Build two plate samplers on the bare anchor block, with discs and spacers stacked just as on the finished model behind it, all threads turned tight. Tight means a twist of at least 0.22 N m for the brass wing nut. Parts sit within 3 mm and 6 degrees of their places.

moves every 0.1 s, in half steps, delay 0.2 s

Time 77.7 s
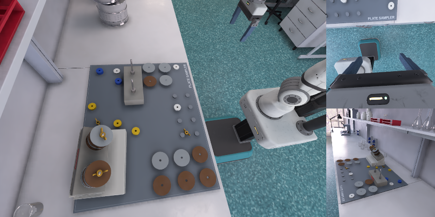C563 R596600400500600499484501599110e673532348

hold
B503500500
B511500499
B521500497
B531500496
B539500494
B545499491
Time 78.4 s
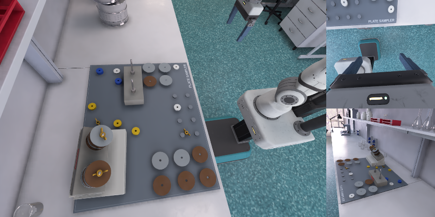C563 R587600399500600499484501599110e666532347

B549499489
B551499490
B550499491
B545499491
B538499493
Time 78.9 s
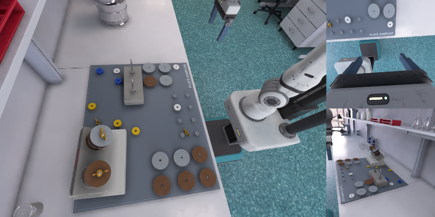C563 R565600397500600499486501599110e641532344

B529499495
B519498497
hold
hold
R503498497500500500479 B500500500
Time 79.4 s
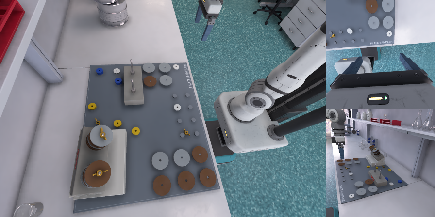C563 R553600397500600499488501599110e629532342

R493500479500498500500
R488500457500496500500
R485500429500494500500
R479500408500492500500
R474500395500492500500
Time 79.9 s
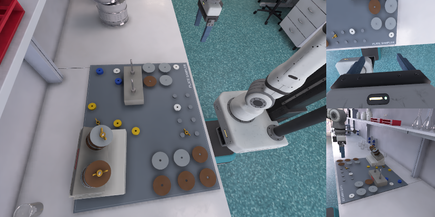C563 R551600386500600500485500599089e631532340

R474500389499492502500
R474500389499490502500
R472502391499490502500
R472512391499492502500
R474524392497492500500
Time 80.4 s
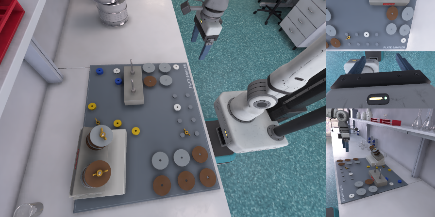C563 R544601358500600500477500597089e636532339

R473540396498492499500
R474554402498492499500
R474560405499494502500
R475560406499494502500
R477560404499494502500
